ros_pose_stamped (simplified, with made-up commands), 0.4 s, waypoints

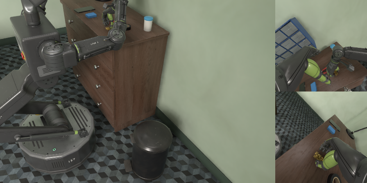R 483 117 850, 0 1 -100, -19 98 1, 38, tips 15 21 124, 21 73 125, 4 74 125, -12 75 122, -28 77 109. L 437 107 1142, 13 -14 -98, -99 4 -14, 96, tips 15 12 123, 21 -106 124, 4 -106 125, -13 -107 122, -28 -104 102. Camera -146 -1109 1465, 45 61 -65, 83 -55 6
right_pose: {position: {x: 0.4827, y: 0.1171, z: 0.8501}, orientation: {x: -0.095, y: 0.995, z: 0.006, w: 0.003}}
right_gripper: {position: 0.0377}
right_thumb: {thumb_x: 0.0152, thumb_y: 0.0210, thumb_z: 0.1240}
right_index: {index_x: 0.0208, index_y: 0.0733, index_z: 0.1249}
right_middle: {middle_x: 0.0041, middle_y: 0.0743, middle_z: 0.1253}
right_ring: {ring_x: -0.0123, ring_y: 0.0754, ring_z: 0.1216}
right_little: {little_x: -0.0276, little_y: 0.0775, little_z: 0.1092}
left_pose: {position: {x: 0.4370, y: 0.1073, z: 1.1416}, orientation: {x: 0.688, y: -0.720, z: 0.096, w: 0.002}}
left_gripper: {position: 0.0960}
left_thumb: {thumb_x: 0.0151, thumb_y: 0.0120, thumb_z: 0.1231}
left_index: {index_x: 0.0211, index_y: -0.1057, index_z: 0.1242}
left_middle: {middle_x: 0.0040, middle_y: -0.1062, middle_z: 0.1253}
left_ring: {ring_x: -0.0125, ring_y: -0.1069, ring_z: 0.1215}
left_little: {little_x: -0.0281, little_y: -0.1044, little_z: 0.1022}

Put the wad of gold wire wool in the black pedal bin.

right_pose: {position: {x: 0.4826, y: 0.1172, z: 0.8391}, orientation: {x: -0.094, y: 0.996, z: 0.005, w: 0.003}}
right_gripper: {position: 0.0276}
right_thumb: {thumb_x: 0.0156, thumb_y: 0.0263, thumb_z: 0.1232}
right_index: {index_x: 0.0208, index_y: 0.0696, index_z: 0.1251}
right_middle: {middle_x: 0.0041, middle_y: 0.0721, middle_z: 0.1248}
right_ring: {ring_x: -0.0123, ring_y: 0.0714, ring_z: 0.1216}
right_little: {little_x: -0.0276, little_y: 0.0734, little_z: 0.1092}
left_pose: {position: {x: 0.4370, y: 0.1071, z: 1.1407}, orientation: {x: 0.685, y: -0.721, z: 0.100, w: 0.004}}
